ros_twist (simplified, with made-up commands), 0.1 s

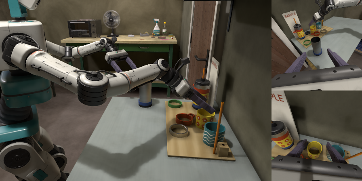R 690 -503 113, 70 -38 -61, -48 -88 0, 89. L 550 -74 152, 23 -80 -56, -96 -27 0, 95. Camera 75 -1028 489, 43 82 -38, 88 -47 -1

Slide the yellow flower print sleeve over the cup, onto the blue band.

right_twist: {linear: {x: 0.010, y: 0.013, z: -0.034}, angular: {x: -0.04, y: -0.07, z: 0.36}}
right_gripper: {position: 0.089}
left_twist: {linear: {x: 0.000, y: 0.000, z: 0.000}, angular: {x: 0.00, y: 0.00, z: 0.00}}
left_gripper: {position: 0.095}
